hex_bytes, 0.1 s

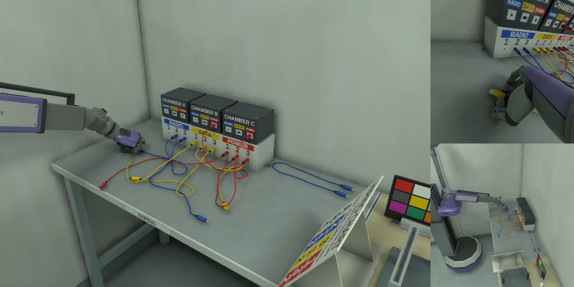R -348 660 1244, -10 91 40, 99 3 16, 6, tips 18 30 104, 18 66 105, 6 36 87, -9 31 79, -18 33 70. Base. Camera 1423, -1 46 89, 100 2 0

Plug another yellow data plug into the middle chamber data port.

7EF7FD80E800800800FFF8008267FE80D7DA800800800800800800800800800800800800800
